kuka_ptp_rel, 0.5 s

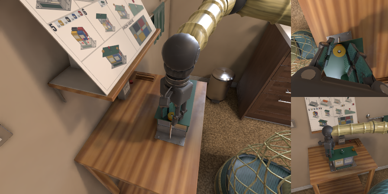R joints 99 4 88 93 98 86 19, 635 263 174, 1 3 -100, 94 -35 0, 37. Torso joints 629. Camera 541 567 581, 38 -59 -71, -87 -49 -7

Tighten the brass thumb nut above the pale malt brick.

PTP_REL {A1 -1.74, A2 0.24, A3 1.99, A4 0.10, A5 -1.37, A6 1.55, A7 -55.51}
